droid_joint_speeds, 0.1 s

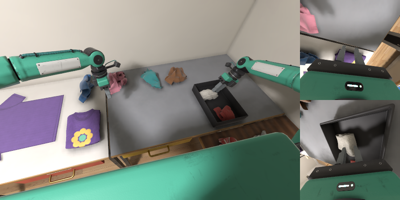R joints 67 67 -93 65 123 -69 -16, 565 -545 870, -1 47 -88, 2 -88 -47, 25. L joints 89 27 -107 86 102 -77 -22, 596 109 962, -20 -5 -98, -96 -20 20, 29. Torso joints 726. Base. Head -12 54. Camera 128 -18 1507, 57 -12 -81, -21 -98 0

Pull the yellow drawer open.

[0.25, 0.16, -0.07, 0.44, -0.53, 0.08, 0.49, 0.79, 0.00, 0.00, 0.00, 0.01, 0.00, 0.00, 0.01, 0.74, 0.000, 0.000, 0.000, 0.00, 0.00, 0.00]
